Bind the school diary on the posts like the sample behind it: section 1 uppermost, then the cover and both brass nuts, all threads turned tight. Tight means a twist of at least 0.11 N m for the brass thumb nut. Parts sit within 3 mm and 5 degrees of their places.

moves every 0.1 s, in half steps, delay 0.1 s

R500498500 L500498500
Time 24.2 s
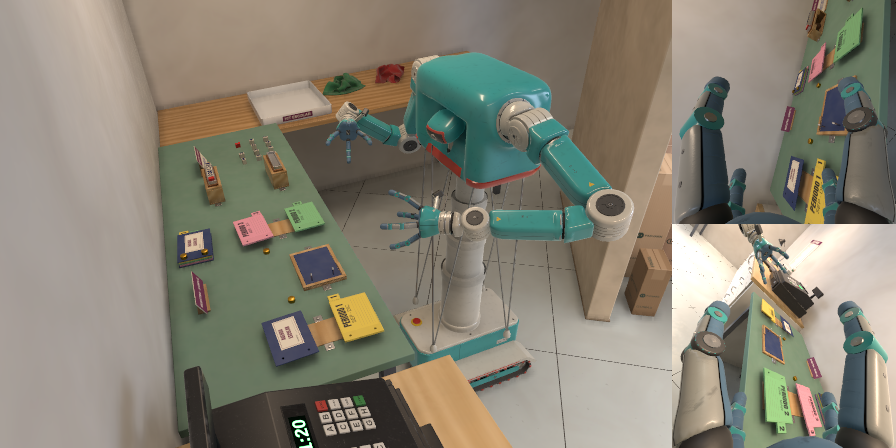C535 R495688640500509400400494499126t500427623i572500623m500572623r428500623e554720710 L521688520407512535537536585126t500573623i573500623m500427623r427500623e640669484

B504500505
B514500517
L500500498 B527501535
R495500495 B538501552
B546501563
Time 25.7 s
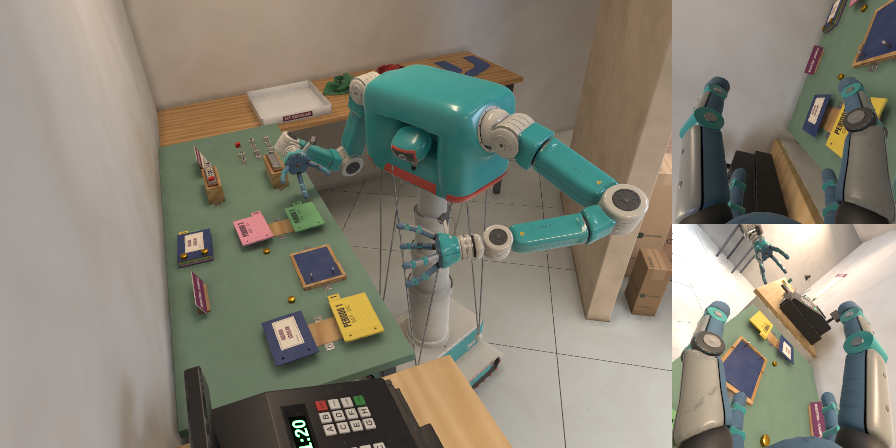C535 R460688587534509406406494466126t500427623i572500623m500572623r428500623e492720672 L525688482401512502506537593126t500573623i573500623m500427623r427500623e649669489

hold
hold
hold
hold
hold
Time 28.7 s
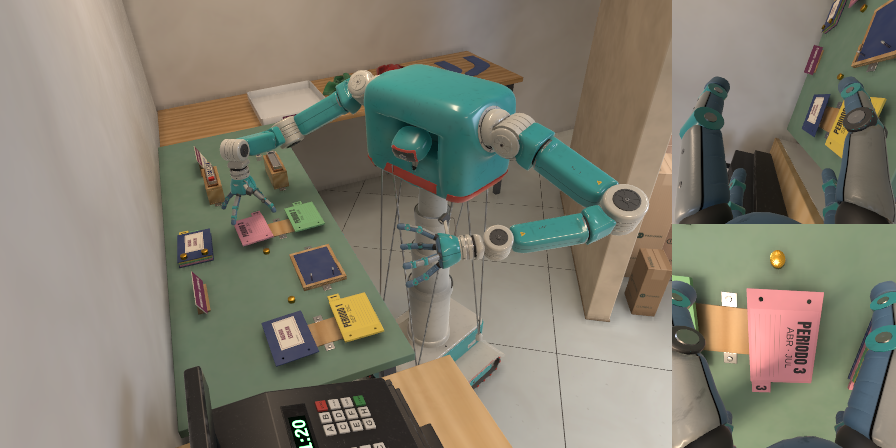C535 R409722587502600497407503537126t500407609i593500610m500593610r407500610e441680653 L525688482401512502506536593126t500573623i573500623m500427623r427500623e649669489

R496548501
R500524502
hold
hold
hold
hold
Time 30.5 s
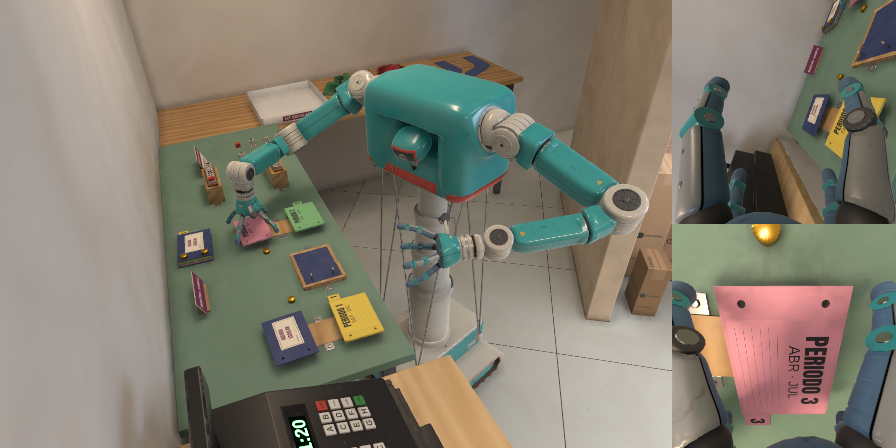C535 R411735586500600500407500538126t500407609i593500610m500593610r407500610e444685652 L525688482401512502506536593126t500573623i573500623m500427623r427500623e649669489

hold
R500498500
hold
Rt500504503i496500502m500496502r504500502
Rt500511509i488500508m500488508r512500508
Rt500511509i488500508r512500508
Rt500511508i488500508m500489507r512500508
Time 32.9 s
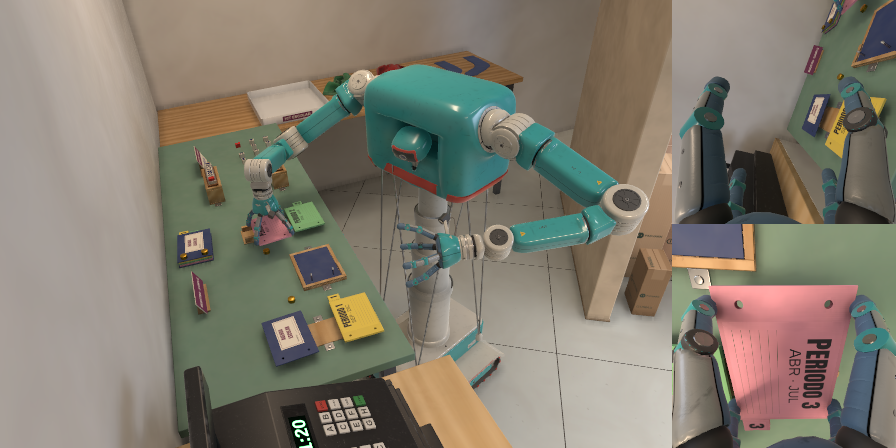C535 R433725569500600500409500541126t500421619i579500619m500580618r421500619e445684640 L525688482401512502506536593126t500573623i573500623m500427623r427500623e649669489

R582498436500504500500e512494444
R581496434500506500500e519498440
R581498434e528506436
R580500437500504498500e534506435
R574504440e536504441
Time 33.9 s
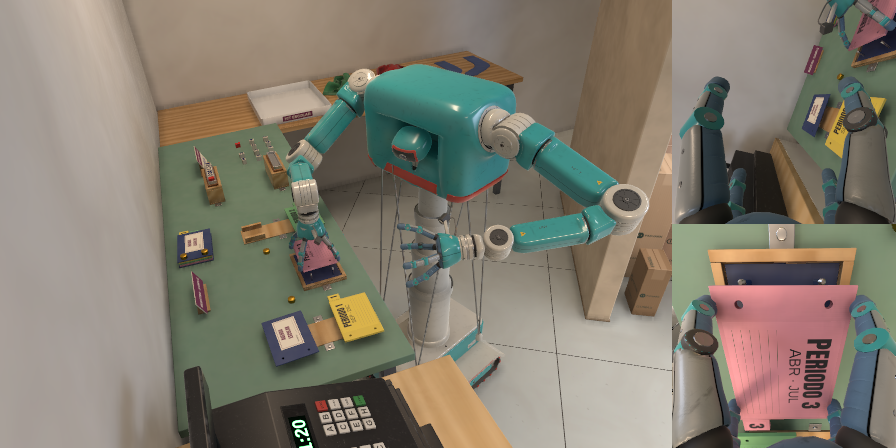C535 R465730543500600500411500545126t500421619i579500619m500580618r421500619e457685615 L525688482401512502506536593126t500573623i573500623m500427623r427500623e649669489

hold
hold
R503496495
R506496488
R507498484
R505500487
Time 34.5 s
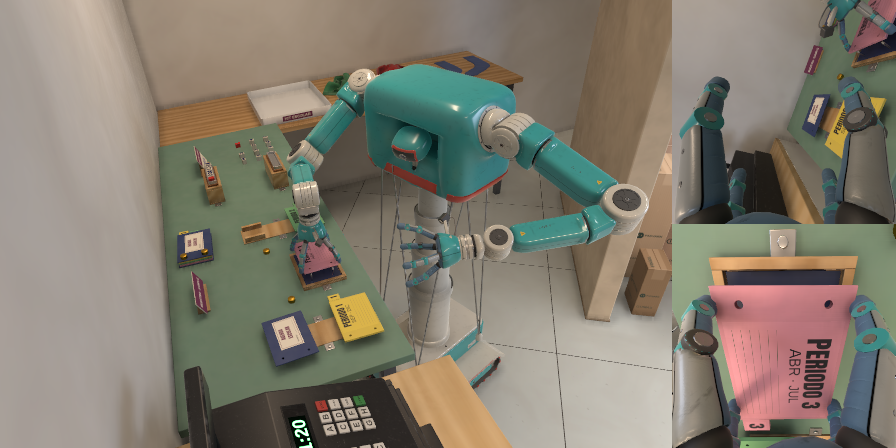C535 R466730541501600500410501544126t500421619i579500619m500580618r421500619e458685613 L525688482401512502506536593126t500573623i573500623m500427623r427500623e649669489

R505500493
R502500498
R500504500
R500506502
R502508502
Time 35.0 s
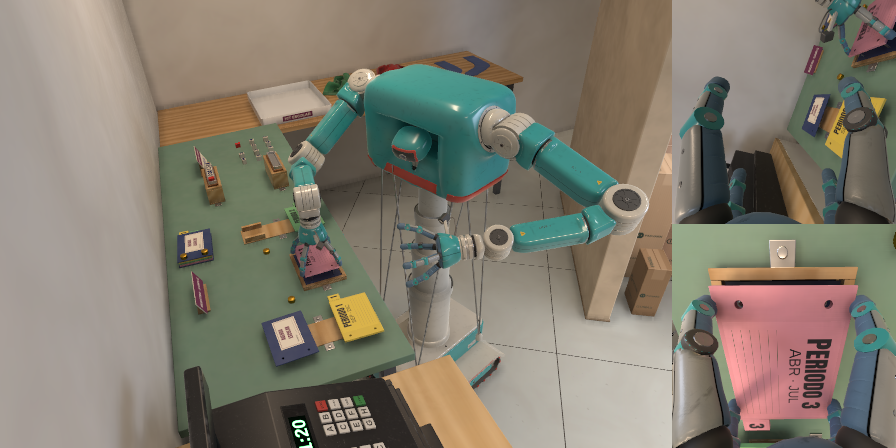C535 R467731540501600500410500544126t500421619i579500619m500580618r421500619e459685612 L525688482401512502506536593126t500573623i573500623m500427623r427500623e649669489

R500506502
R500506502
R500508502
hold
hold
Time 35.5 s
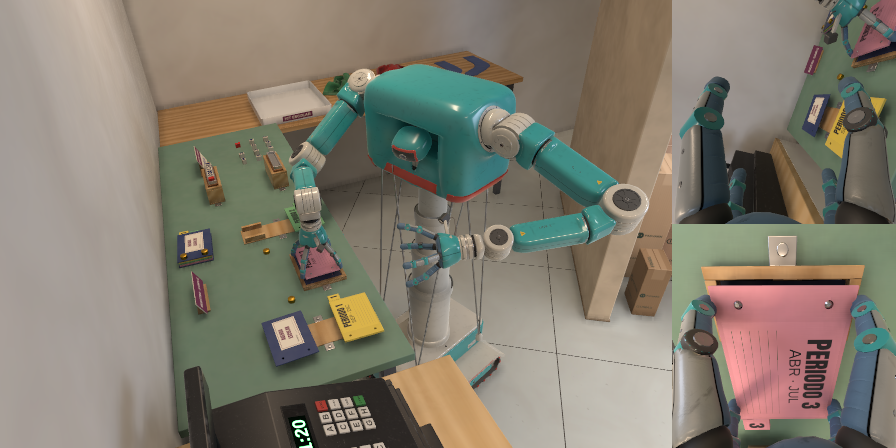C535 R467733540500600499410501544126t500420619i579500619m500580618r421500619e460686613 L525688482401512502506536593126t500573623i573500623m500427623r427500623e649669489

hold
hold
R502500500t500512505i482500507m500481507r519500507
R500502500498500500500t500504502i494500503m500494503r506500503
R500504502496500501500t500499500i501500500m500501500r499500500
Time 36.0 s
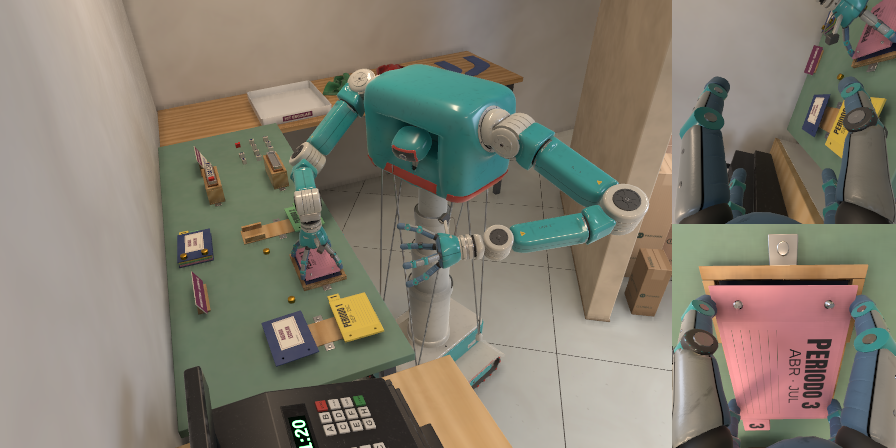C535 R467735540500600500410501544126t500420619i580500619m500580618r420500618e460686613 L525688482401512502506536593126t500573623i573500623m500427623r427500623e649669489

R500504502496500499500t500498499i502500499m500502499r498500499
R500504502t500497498i503500498m500503498r497500498
R500502500498500498500t500496497i504500497m500503497r497500497
Rt500489491i511500492m500511492r489500492
R502494502m500510493r490500493
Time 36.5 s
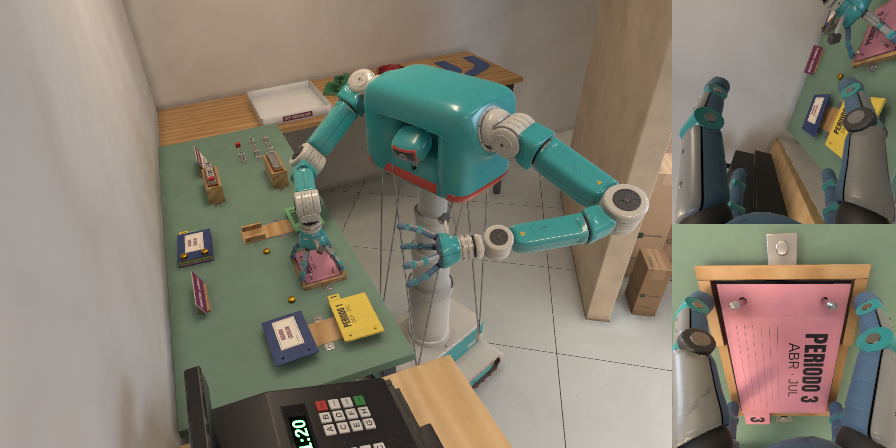C535 R467736540501600497410503544126t500414614i586500615m500586615r415500615e460688614 L525688482401512502506536593126t500573623i573500623m500427623r427500623e649669489

R502480502r492500495
R501466504t500498498m500503498
R499452515i501500499
R495448532
R488464562e459492553
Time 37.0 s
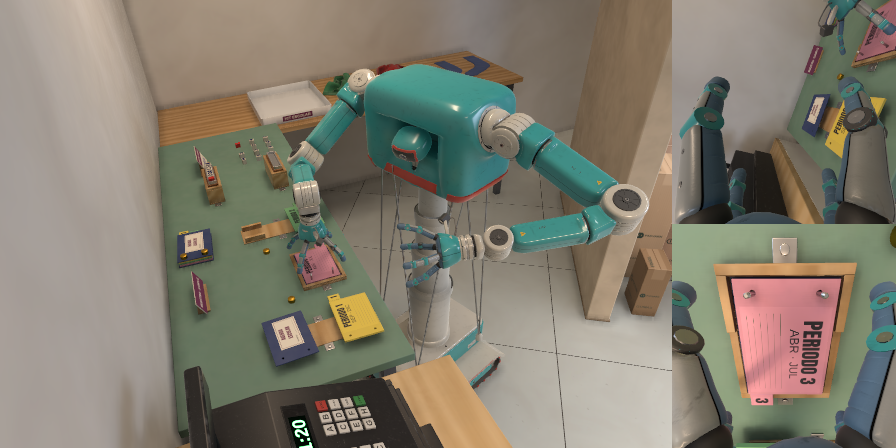C535 R466727543501600497410503544126t500407609i592500610m500593610r407500610e457686616 L525688482401512502506536593126t500573623i573500623m500427623r427500623e649669489

R484484590502498502500e445488580
R481496605e444484595
R481498607e457490598
R480498603502500500500e471498597
R480498603504500499500e479496595
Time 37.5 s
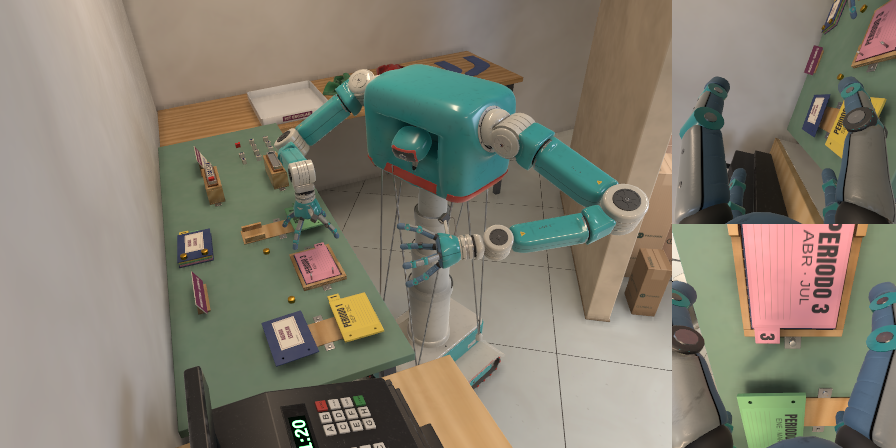C535 R460725569500600497410501544126t500407609i592500610m500593610r407500610e444684641 L525688482401512502506536593126t500573623i573500623m500427623r427500623e649669489

R480496603e475474598
R482498603502498502500e480468599
R482504601e492476598
R484510590502500500500
R486520565502500500500
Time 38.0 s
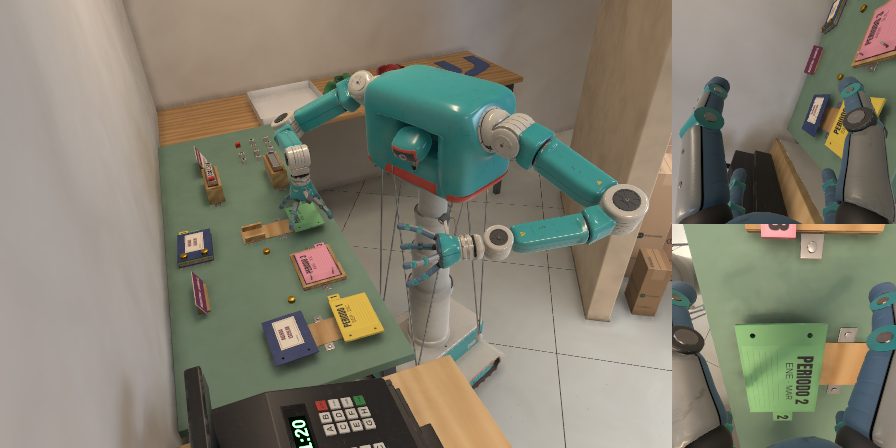C535 R455727596500600499410500543126t500407609i592500610m500593610r407500610e441678668 L525688482401512502506536593126t500573623i573500623m500427623r427500623e649669489

R492528539
R498520517
hold
hold
hold
R496508501
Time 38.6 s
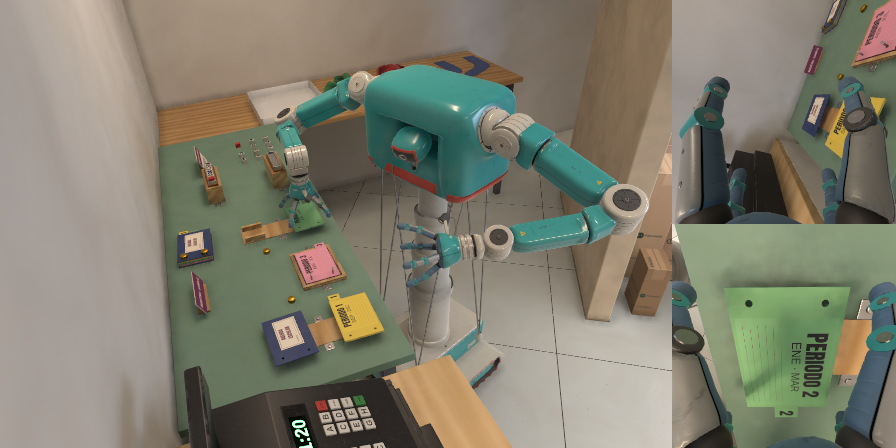C535 R454731601500600500410500543126t500407609i592500610m500593610r407500610e442678673 L525688482401512502506536593126t500573623i573500623m500427623r427500623e649669489

R495520503
R497522503
R500516500500498500500
hold
R500500500
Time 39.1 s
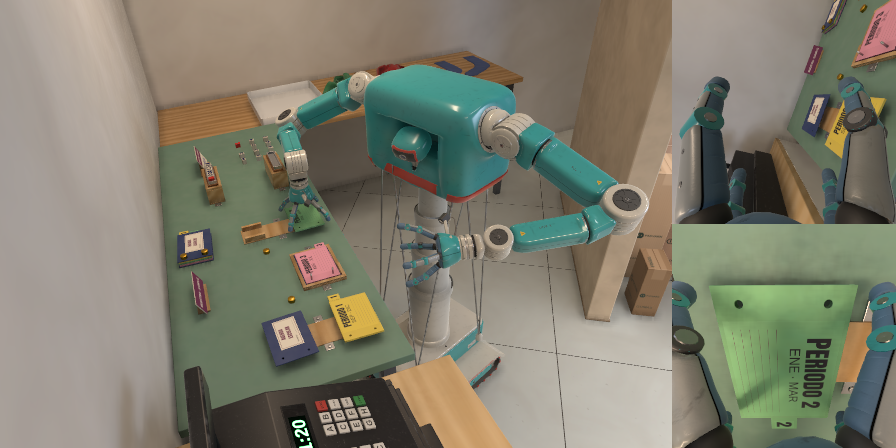C535 R453736601500600500409500542126t500407609i592500610m500593610r407500610e443680674 L525688482401512502506536593126t500573623i573500623m500427623r427500623e649669489

R500498502
hold
Rt500503504i496500503m500495503r504500503
Rt500511509i488500508m500488508r512500508
Rt500511509m500488509
Rt500513508i489500507m500488508r510500506
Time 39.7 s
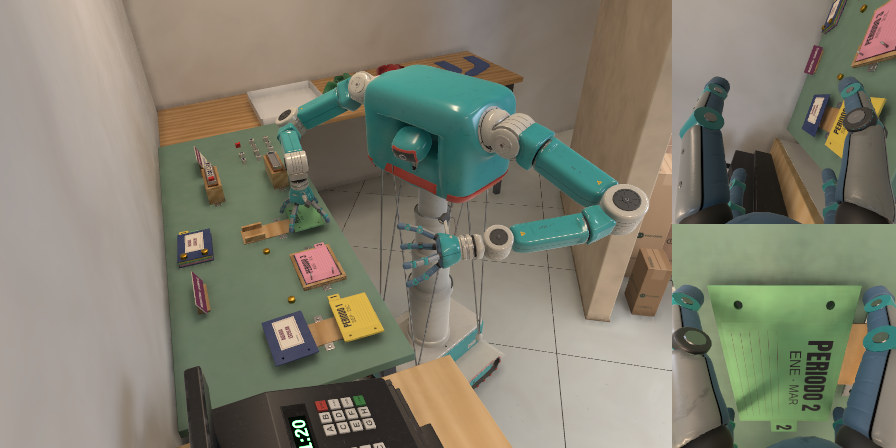C535 R453736601500600500409500542126t500415616i584500616m500585616r415500616e443680674 L525688482401512502506536593126t500573623i573500623m500427623r427500623e649669489

Rt500506504i495500504m500495504r506500504
Rt500503501i496500502m500495502
Rt500509504i485500506m500485506r514500506
Rt500516506i475500508m500474508r525500508
Rt500518507i472500509m500472509r528500509
Ri474500508m500473508
Rt500517506
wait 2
R500490500
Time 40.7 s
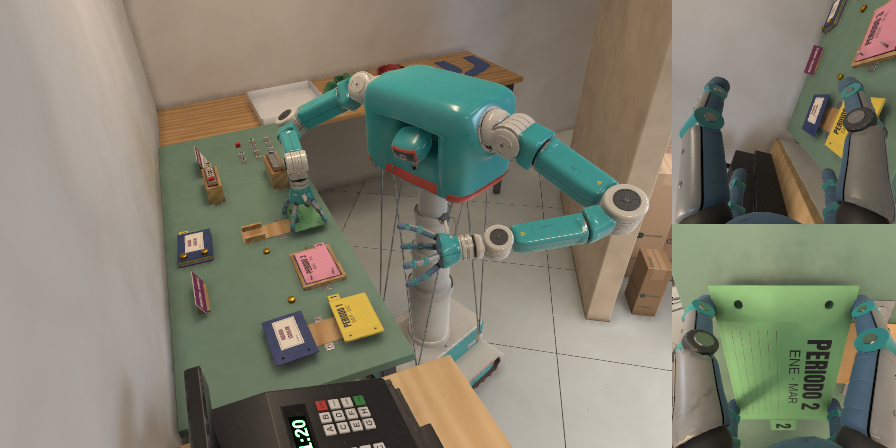C535 R453735601500600500409500542126t500420619i580500619m500579619r420500618e443680674 L525688482401512502506536593126t500573623i573500623m500427623r427500623e649669489

R502476498
R504456489
R507444476
R512454446
R518476416500502500500
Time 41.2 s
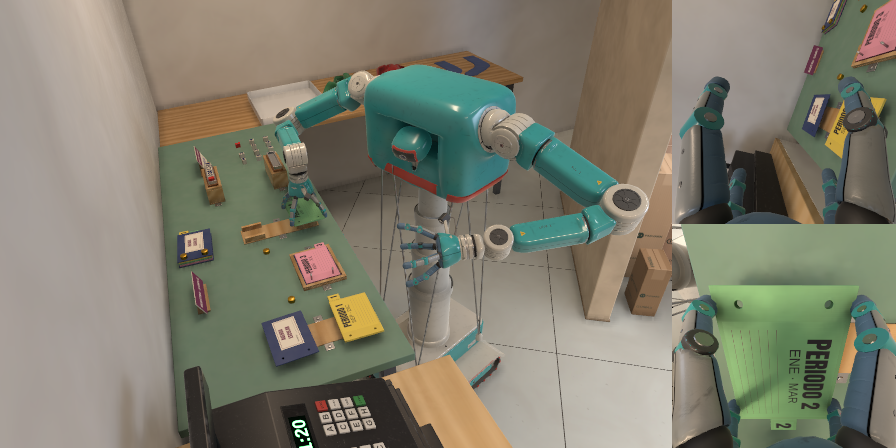C535 R454726595500600500409500542126t500421619i580500619m500579619r420500618e441678667 L525688482401512502506536593126t500573623i573500623m500427623r427500623e649669489

R520490401
R520496397
R521498397
R522496399498502500500
R522496399e521490403
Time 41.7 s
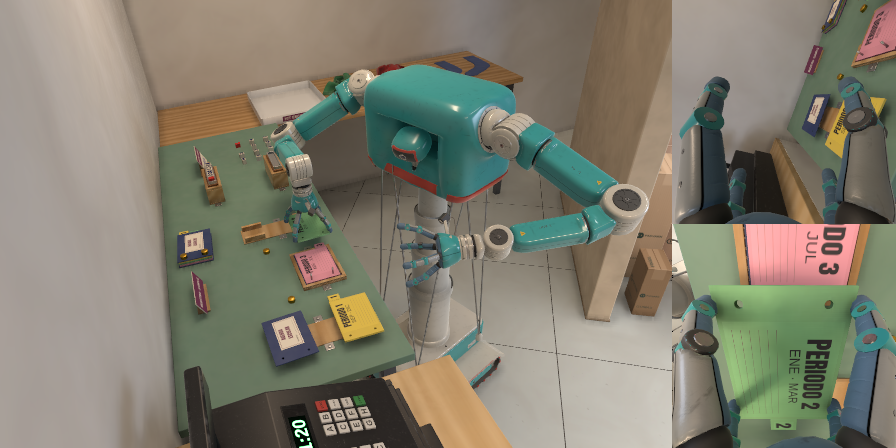C535 R460725568500600500410500543126t500421619i580500619m500579619r420500618e443681638 L525688482401512502506536593126t500573623i573500623m500427623r427500623e649669489

R520498401
R518502408
R516508418
R512516444
R505520470
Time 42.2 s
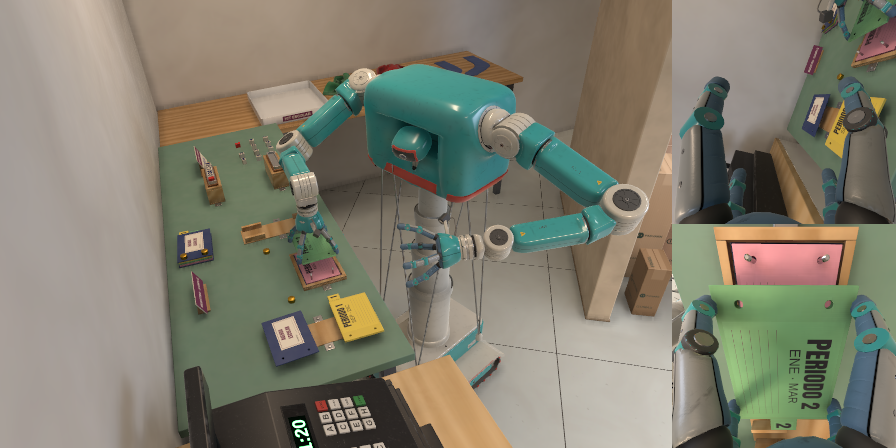C535 R465727545500600501410500543126t500421619i580500619m500579619r420500618e451678617 L525688482401512502506536593126t500573623i573500623m500427623r427500623e649669489

R502514489
hold
hold
hold
R503498495500502500500
R505500487
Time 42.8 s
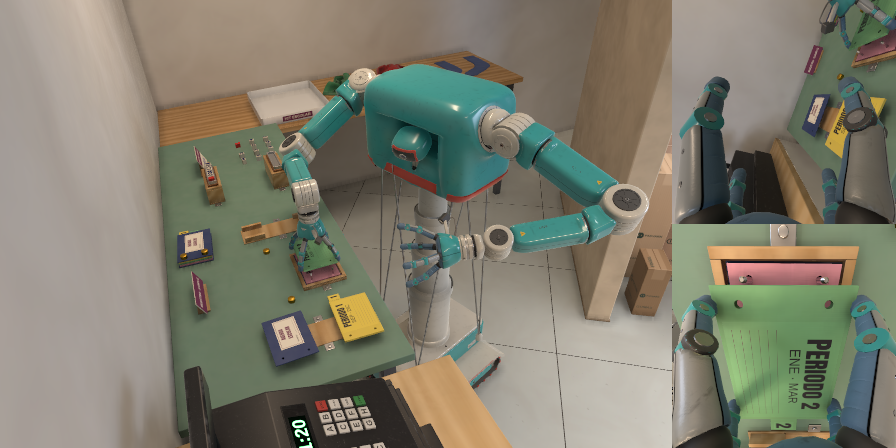C535 R465730544500600500410500544126t500421619i580500619m500579619r420500618e452679615 L525688482401512502506536593126t500573623i573500623m500427623r427500623e649669489

R508502482
R507502484
R504502491
R502502498
R502502500
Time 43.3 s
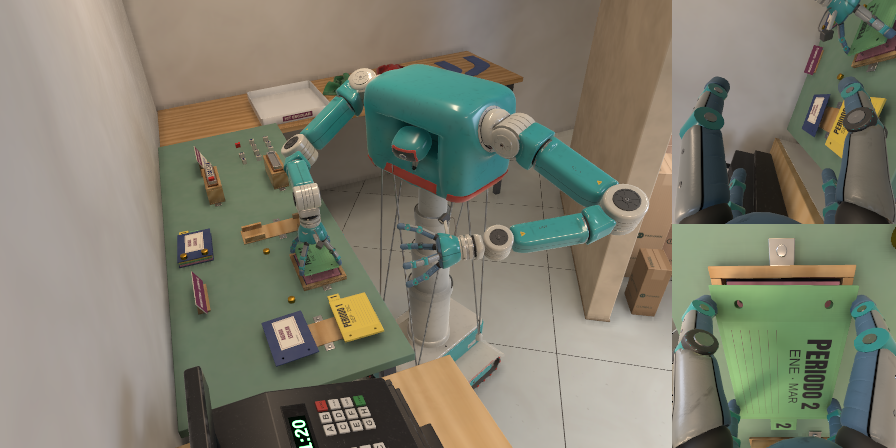C535 R466731540500600500410500544126t500421619i580500619m500579619r420500618e455679612 L525688482401512502506536593126t500573623i573500623m500427623r427500623e649669489

R502504502
R502506502
R500508502
R500508502
R500508502
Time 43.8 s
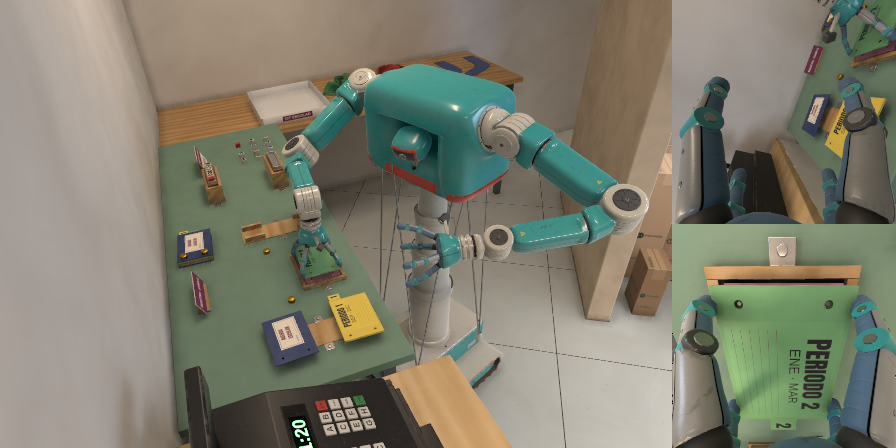C535 R467733540500600500410500544126t500421619i580500619m500579619r420500618e455680612 L525688482401512502506536593126t500573623i573500623m500427623r427500623e649669489

hold
hold
hold
R502492500
R502488500
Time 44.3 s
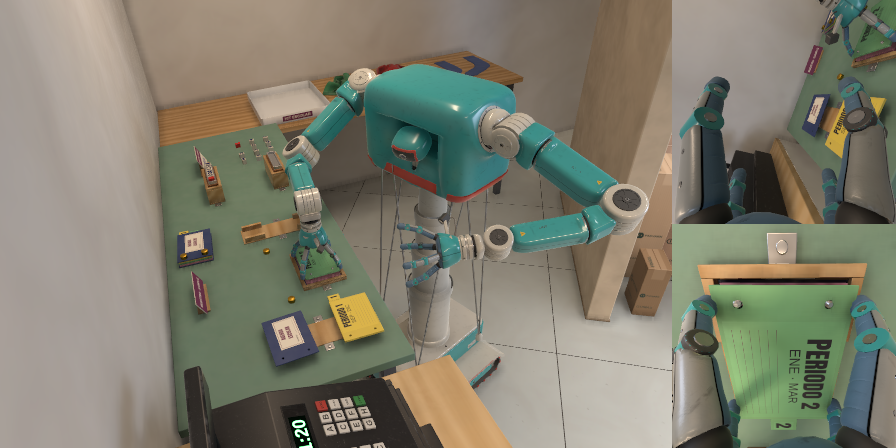C535 R467734540500600500410500544126t500421619i580500619m500579619r420500618e455680612 L525688482401512502506536593126t500573623i573500623m500427623r427500623e649669489

R502488500
R500492500
R500498500
hold
R502504502
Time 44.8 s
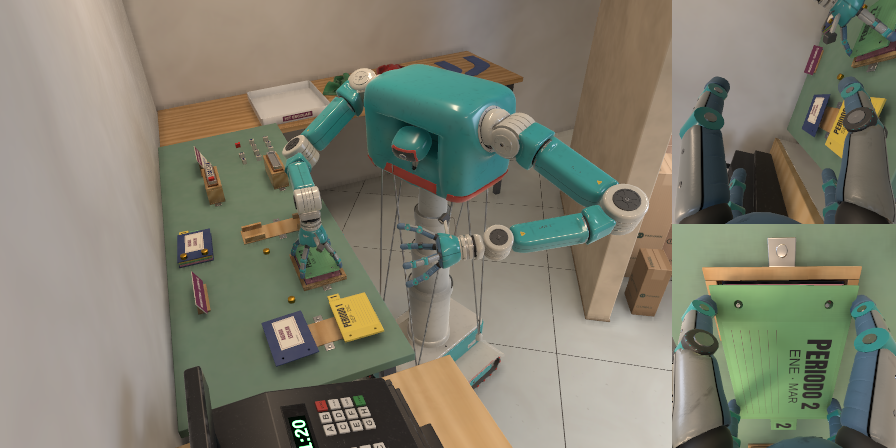C535 R467733540500600500410500544126t500421619i580500619m500579619r420500618e455680612 L525688482401512502506536593126t500573623i573500623m500427623r427500623e649669489

R502506502
hold
hold
R500498502
R500494502
R500492502
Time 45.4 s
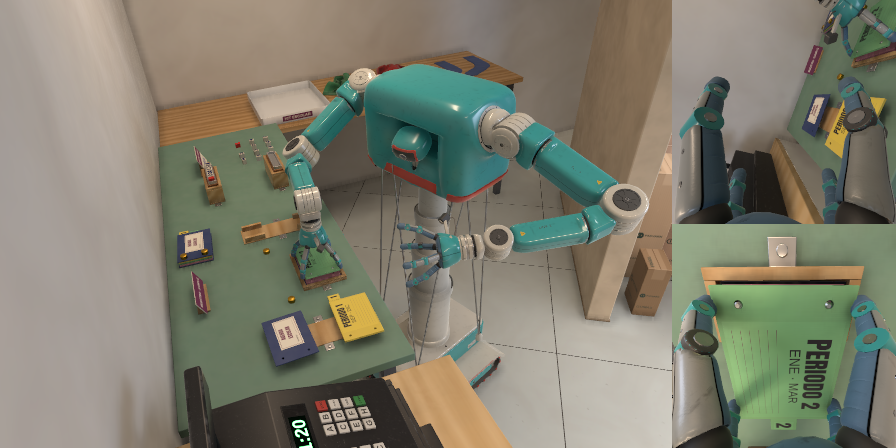C535 R467733540500600500410500544126t500421619i580500619m500579619r420500618e455680613 L525688482401512502506536593126t500573623i573500623m500427623r427500623e649669489

R500490502
R500494502
R500500500
R500504500t500517506i474499508m500475508r525499508
R500506502i474499508r525499508
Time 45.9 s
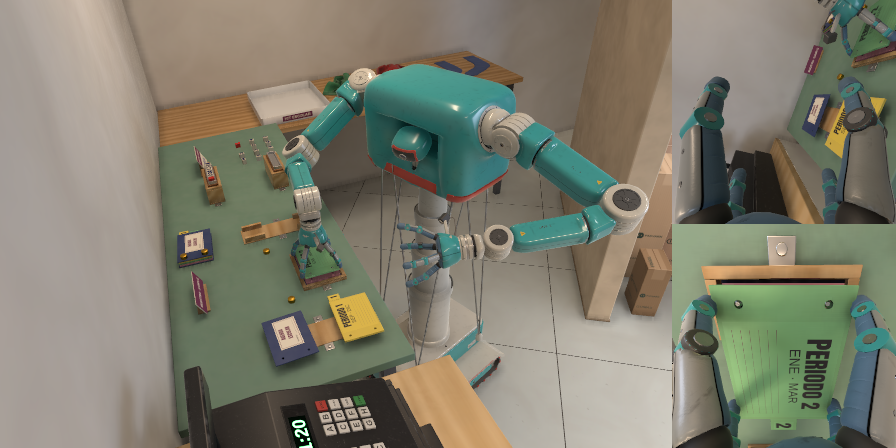C535 R467733540500600500410500544126t500421619i580500619m500579619r420500618e455680612 L525688482401512502506536593126t500573623i573500623m500427623r427500623e649669489

Ri474499508r525499508
R500502502i474499508r525499508
Ri474499508r525499508
Ri474499508r525499508
R500500502i474499508r525499508
R502496502i474499508r525499508
R502494502i474499508r525499508
R502492500i474499508r525499508
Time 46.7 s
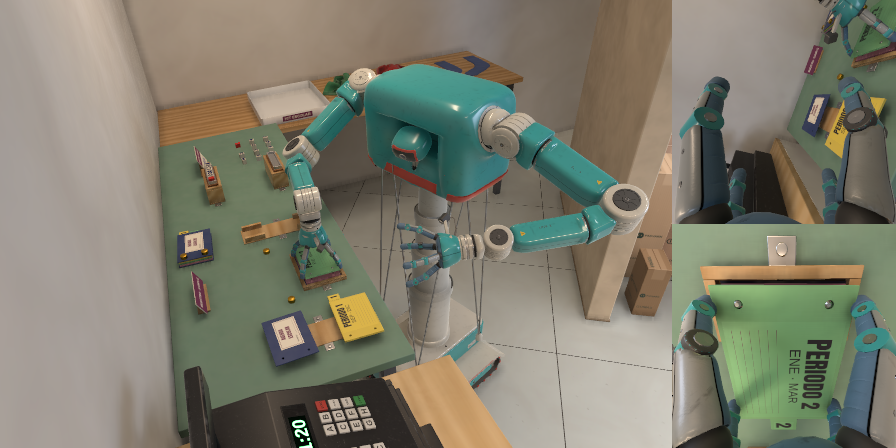C535 R467734540500600500410500544126t500421619i580500619m500579619r420500618e455680613 L525688482401512502506536593126t500573623i573500623m500427623r427500623e649669489

R502490500i474499508r525499508
R502494502i474499508r525499508
R500500502i474499508r525499508
R500506502i474499508r525499508
R500506500i474498508r525498508
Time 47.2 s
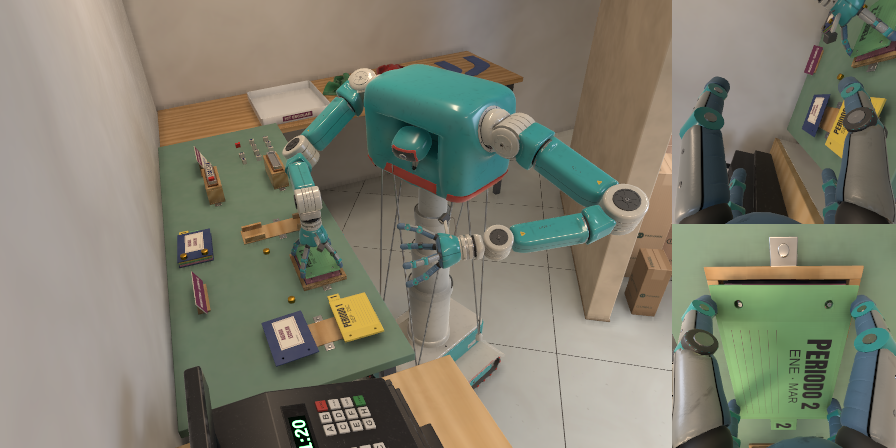C535 R467733540500600500410500544126t500421619i580500619m500579619r420500618e455680612 L525688482401512502506536593126t500573623i573500623m500427623r427500623e649669489

Ri474498508r525498508
Ri474498508r525498508
Ri474498508r525498508
Ri474498508r525498508
R502498502t500513505i481499507m501482507r519499507
R500500502498500500500t500504502i494500503m500494503r506500503
R500502502t500499500i501500500m500501500r499500500
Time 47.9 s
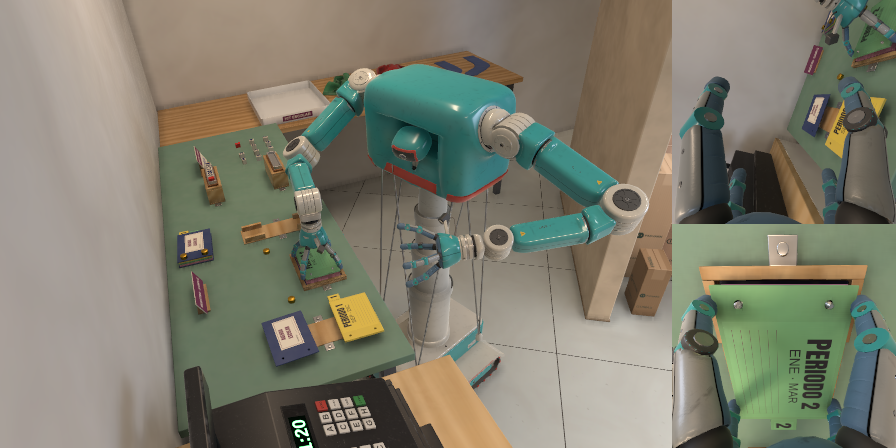C535 R467734540500600500410500544126t500420619i580500618m500580619r419500618e456681613 L525688482401512502506536593126t500573623i573500623m500427623r427500623e649669489

R500504500498500498500t500498499i502500499m500502499r498500499
R502504500498500498500t500497498i503500498m500503498r497500498
R502504502t500497497i503500497m500503497r497500497
R500502502498500500500t500489490i512500491m500511492r489500492
Rt500490492i510500493r491500494
